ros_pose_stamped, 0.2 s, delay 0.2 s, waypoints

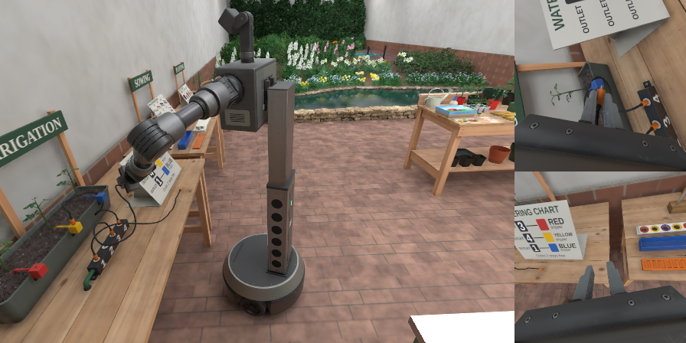R 503 -311 323, 63 36 -69, 51 -86 0, 24. L 506 452 229, 78 -25 -58, -48 36 -80, 13. Base. Camera -389 1220 831, 28 -83 -48, -95 -30 -3
right_pose: {position: {x: 0.5027, y: -0.3111, z: 0.3226}, orientation: {x: -0.886, y: -0.241, z: -0.382, w: 0.102}}
right_gripper: {position: 0.0237}
left_pose: {position: {x: 0.5057, y: 0.4520, z: 0.2291}, orientation: {x: -0.447, y: 0.767, z: -0.344, w: 0.306}}
left_gripper: {position: 0.0135}
base: {forward: 0.0000, left: 0.0000, turn_left: 0.000}

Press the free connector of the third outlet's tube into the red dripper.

right_pose: {position: {x: 0.5022, y: -0.3117, z: 0.3221}, orientation: {x: -0.886, y: -0.240, z: -0.384, w: 0.104}}
left_pose: {position: {x: 0.5040, y: 0.5563, z: 0.2391}, orientation: {x: -0.419, y: 0.784, z: -0.258, w: 0.378}}
left_gripper: {position: 0.0000}
base: {forward: -0.0001, left: 0.0000, turn_left: 0.001}
